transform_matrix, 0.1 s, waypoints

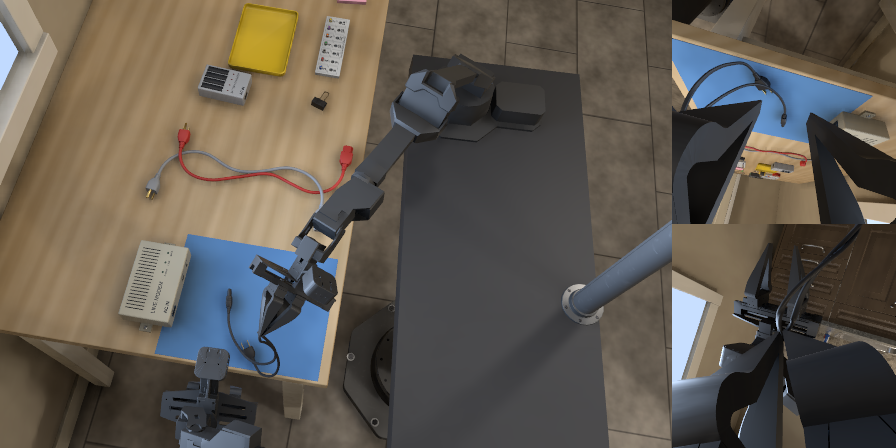R 427 184 233, 42 81 -40, -83 17 -53, 2. L 499 266 121, 0 -53 -85, 100 -2 2, 36. Camera 350 447 1257, -2 -42 -91, -99 -9 6
right matrix: 0.360 -0.833 0.420 0.427 -0.556 0.169 0.814 0.184 -0.749 -0.526 -0.402 0.233; gripper: 0.002
left matrix: 0.031 0.999 0.004 0.499 0.846 -0.025 -0.533 0.266 -0.532 0.020 -0.846 0.121; gripper: 0.036

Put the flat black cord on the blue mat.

right matrix: 0.474 -0.793 0.382 0.417 -0.636 -0.007 0.772 0.181 -0.610 -0.609 -0.508 0.199; gripper: 0.000
left matrix: 0.032 0.999 0.003 0.498 0.847 -0.025 -0.532 0.266 -0.531 0.020 -0.847 0.121
